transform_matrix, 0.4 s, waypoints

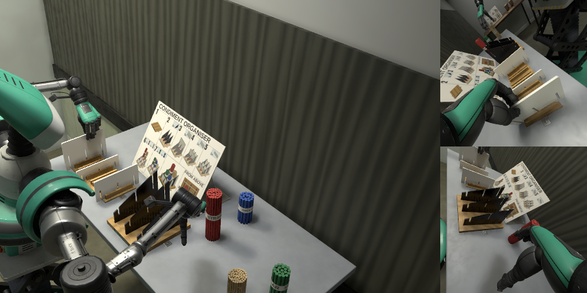R 363 -345 206, 1 0 -100, 71 71 1, 96, tips 15 -12 123, 21 106 124, 4 106 125, -13 107 122, -28 104 102. L 420 389 131, 0 0 -100, 0 100 0, 0, tips 15 -38 124, 24 -53 125, 7 -53 125, -9 -40 62, -21 -39 55. Base. Camera -255 -1146 1194, 56 61 -56, 75 -66 4
right matrix: -0.708 0.706 0.008 0.363 0.706 0.708 0.004 -0.345 -0.003 0.008 -1.000 0.206; gripper: 0.096; thumb: 0.015 -0.012 0.123; index: 0.021 0.106 0.124; middle: 0.004 0.106 0.125; ring: -0.013 0.107 0.122; little: -0.028 0.104 0.102
left matrix: -1.000 0.000 0.001 0.420 0.000 1.000 -0.004 0.389 -0.001 -0.004 -1.000 0.131; gripper: 0.000; thumb: 0.015 -0.038 0.124; index: 0.024 -0.053 0.125; middle: 0.007 -0.053 0.125; ring: -0.009 -0.040 0.062; little: -0.021 -0.039 0.055
base: 0.000 0.000 0.000

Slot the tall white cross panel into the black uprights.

right matrix: -0.708 0.706 0.008 0.362 0.706 0.708 0.004 -0.345 -0.003 0.008 -1.000 0.206
left matrix: -1.000 0.000 0.000 0.420 0.000 1.000 -0.003 0.388 0.000 -0.003 -1.000 0.135; thumb: 0.018 -0.062 0.114; index: 0.021 -0.044 0.121; middle: 0.006 -0.043 0.120; ring: -0.010 -0.040 0.060; little: -0.020 -0.038 0.054
